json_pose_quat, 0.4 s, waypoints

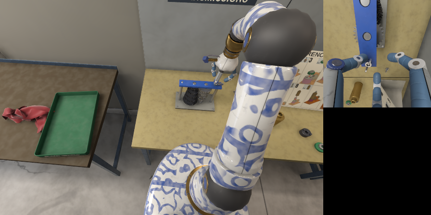R 534 -52 875, 0 0 -100, 89 -46 0, 49, tips 0 -31 146, 29 16 146, -29 16 146. Base. Camera 7 159 1453, 50 6 -86, 12 -99 0
{"arm": {"position": [0.534, -0.052, 0.875], "rotation": [0.000, 0.856, 0.517, 0.000], "gripper": 0.049, "thumb": [0.000, -0.031, 0.146], "index": [0.029, 0.016, 0.146], "middle": [-0.029, 0.016, 0.146]}, "base": [0.000, 0.000, 0.000]}

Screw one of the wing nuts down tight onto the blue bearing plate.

{"arm": {"position": [0.552, -0.059, 0.875], "rotation": [0.000, 0.858, 0.513, -0.001], "gripper": 0.050, "thumb": [0.000, -0.033, 0.147], "index": [0.028, 0.016, 0.146], "middle": [-0.028, 0.016, 0.146]}}
